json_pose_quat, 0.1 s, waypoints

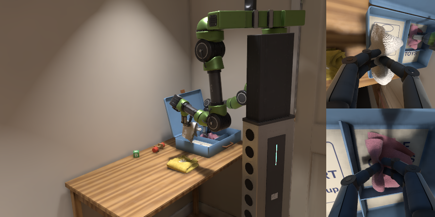R 578 -89 47, 11 -15 -98, 41 -90 18, 1, tips 0 -8 143, 12 10 145, -12 9 145. L 435 157 212, 25 -27 -93, 30 -89 34, 0, tips 0 5 141, 12 -7 144, -12 -8 145. Base. Camera -1178 1095 782, 88 -41 -24, -43 -90 -5
{"right": {"position": [0.578, -0.089, 0.047], "rotation": [0.084, 0.973, 0.213, 0.039], "gripper": 0.001, "thumb": [0.000, -0.008, 0.143], "index": [0.012, 0.010, 0.145], "middle": [-0.012, 0.009, 0.145]}, "left": {"position": [0.435, 0.157, 0.212], "rotation": [0.157, 0.968, 0.171, 0.099], "gripper": 0.000, "thumb": [0.000, 0.005, 0.141], "index": [0.012, -0.007, 0.144], "middle": [-0.012, -0.008, 0.145]}, "base": [0.000, 0.000, 0.000]}

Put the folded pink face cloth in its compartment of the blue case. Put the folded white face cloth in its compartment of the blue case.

{"right": {"position": [0.578, -0.089, 0.048], "rotation": [0.074, 0.974, 0.213, 0.038], "gripper": 0.023, "thumb": [0.000, -0.023, 0.147], "index": [0.012, 0.021, 0.147], "middle": [-0.012, 0.021, 0.147]}, "left": {"position": [0.434, 0.157, 0.212], "rotation": [0.154, 0.968, 0.171, 0.098], "thumb": [0.000, -0.018, 0.126], "index": [0.012, 0.013, 0.133], "middle": [-0.012, 0.013, 0.134]}}
